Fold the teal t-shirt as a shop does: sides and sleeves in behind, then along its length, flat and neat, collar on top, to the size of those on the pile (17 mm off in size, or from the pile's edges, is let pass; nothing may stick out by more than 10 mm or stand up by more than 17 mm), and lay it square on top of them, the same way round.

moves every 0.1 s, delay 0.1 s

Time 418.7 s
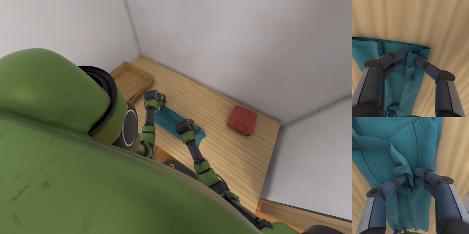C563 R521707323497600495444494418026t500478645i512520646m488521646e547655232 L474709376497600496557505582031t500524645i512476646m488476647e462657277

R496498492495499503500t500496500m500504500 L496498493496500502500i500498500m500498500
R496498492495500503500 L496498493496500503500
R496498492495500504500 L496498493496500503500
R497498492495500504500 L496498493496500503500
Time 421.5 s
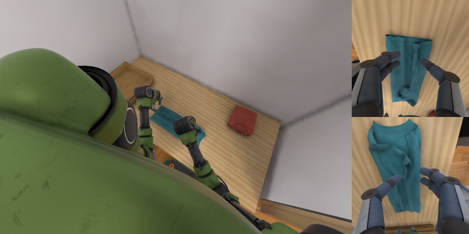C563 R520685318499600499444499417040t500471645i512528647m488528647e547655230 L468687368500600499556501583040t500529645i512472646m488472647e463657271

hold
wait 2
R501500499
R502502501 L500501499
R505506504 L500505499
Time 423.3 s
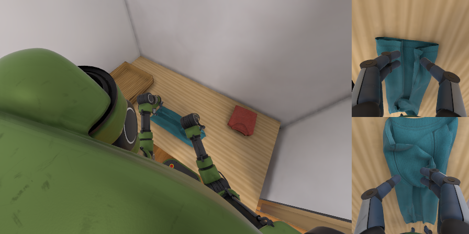C563 R529701331500600500444500417040t500471645i512528647m488528647e547655235 L468703367500600500556500583040t500529645i512472646m488472647e463657267

R503521500500501500500 L500518498
R502515500 L500513499
R501509500 L500507499
R500503499 L500503499
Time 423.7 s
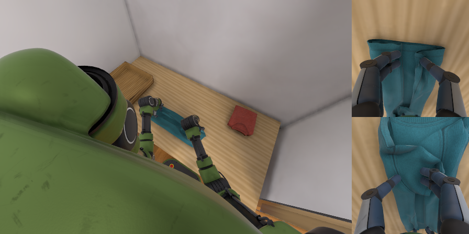C563 R530708332500600499443500418040t500471645i512528647m488528647e548655235 L468710367500600500556500583040t500529645i512472646m488472647e463657266

R499501497
R498500494
R496499490
R495499487
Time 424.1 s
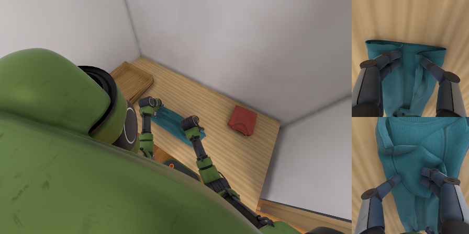C563 R530709331500600500443500418040t500471645i512528647m488528647e548655235 L468710367500600500556500583040t500529645i512472646m488472647e463657266

R494499486 Lt500499501
R494500485
R494499485
R494499485
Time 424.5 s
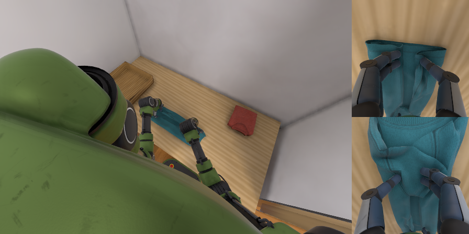C563 R528709327500600500443500418040t500471645i512528647m488528647e548655232 L468710367500600500556500583040t500529646i512472646m488472647e463657266

R494499485499500500500
R494498485498500501500
R494497485498500502500 Lt500500499
R494497485497500502500
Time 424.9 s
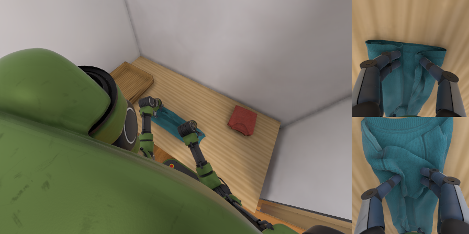C563 R526709322500600499443499418040t500471645i512528647m488528647e549656228 L468710367500600500556500583040t500529646i512472646m488472647e463657266

R494496486497500502500
R494497486497500502500
R495497488
R497498491498500501500
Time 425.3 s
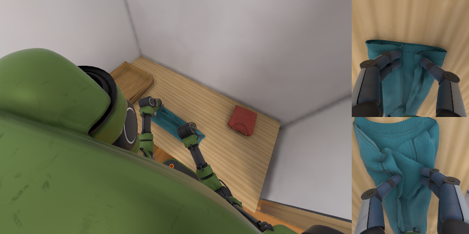C563 R523708317497600495443495418040t500471645i512528647m488528647e550656225 L468710367500600500556500583040t500529645i512472646m488472647e463657266

R498498494
R500497497
R500495499501500500500 Lt500501500
R502490500
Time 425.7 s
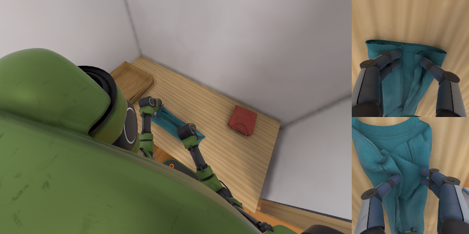C563 R523707315496600494443493418040t500471645i512528647m488528647e550656225 L468710367500600500556500583040t500529645i512472646m488472647e463657267

R504485501502500499500
R507483504503500498500 Lt500500501
R510486508
R514491513502500498500
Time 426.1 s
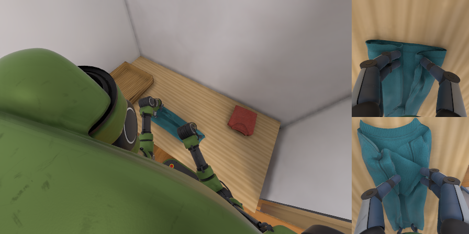C563 R524703316497600496443495418040t500471645i512528647m488528647e550656225 L468710367500600500556500583041t500530645i512472646m488472647e463657266

R516496517502500499500
R517499518502500499500 Lt500500499
R516502517502500499500
R513507514
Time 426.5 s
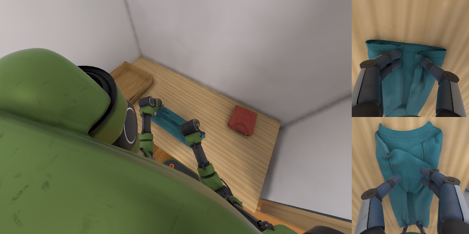C563 R530701322499600499443498418040t500471645i512528647m488528647e549656228 L468710367500600500556500583040t500529646i512472646m488472647e463657266

R510513510
R508518506
R506519504
R504515502
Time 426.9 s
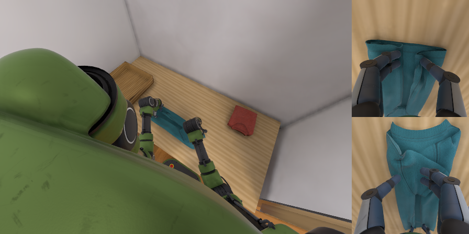C563 R533705326500600499443499418040t500471645i512528647m488528647e549656230 L468710367500600500556500583040t500529645i512472646m488472647e463657266

R502509501
R501504500
R502501498
R504500496
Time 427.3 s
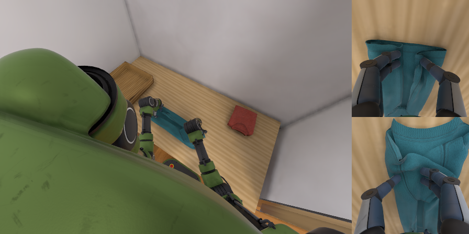C563 R534709327500600499443499418040t500471645i512528647m488528647e550656230 L468710367500600500556500583040t500529645i512472646m488472647e463657266

R506500494
R508500492
R510500491
R511500490
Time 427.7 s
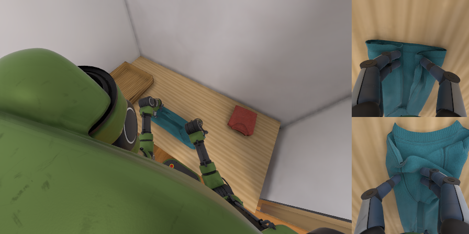C563 R536709326500600500443499418040t500471645i512528647m488528647e550656228 L468710367500600500556500583040t500529645i512472646m488472647e463657266

R511499491
R511500491
R511500491 Lt500500501
R511500491
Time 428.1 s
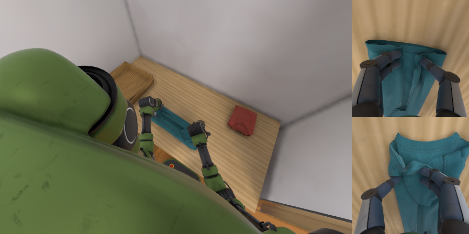C563 R540709323499600499443499418040t500471645i512528647m488528647e552656225 L468710367500600500556500583040t500529645i512472646m488472647e463657266

R511500490
R511500490 Lt500499500
R511499491
R510500492
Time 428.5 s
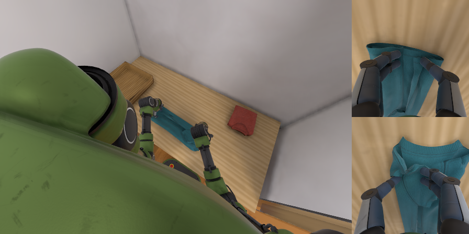C563 R543710320499600500443499418040t500471645i512528647m488528647e553657221 L468710367500600500556500583040t500529646i512472646m488472647e463657266

R509500492
R506500494
R504499496t500500501
R502497497 L500497499
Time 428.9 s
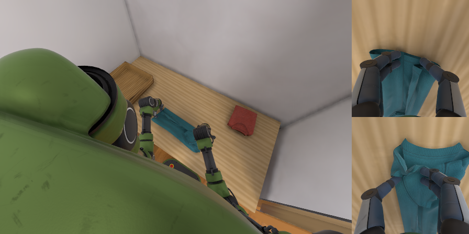C563 R546710317499600500443499418040t500471645i512528647m488528647e554657218 L468710367500600500556500583040t500529646i512472646m488472647e463657266

R501494498 L500495499
R501489498 L500492499
R501484499 L500489499
R501481499t500500499 L500486499
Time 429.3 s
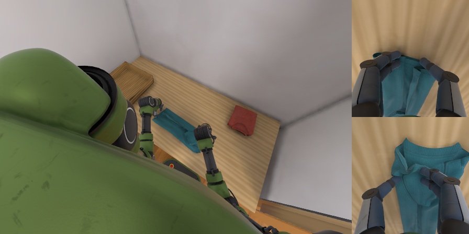C563 R547708317500600499443499418040t500471646i512528647m488528647e554657218 L468709367500600500556500583040t500529646i512472646m488472647e463657266

R501480498 L500485499
R501480498 L500485499
R501480498 L500486499
R501484499 L500489499
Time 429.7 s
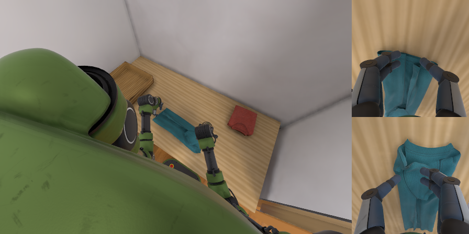C563 R547701317499600500443499418040t500471645i512528647m488528647e554657218 L468704367500600500556500583040t500529646i512472646m488472647e463657267

R501488499 L500492499
R501493499 L500495499
hold
hold
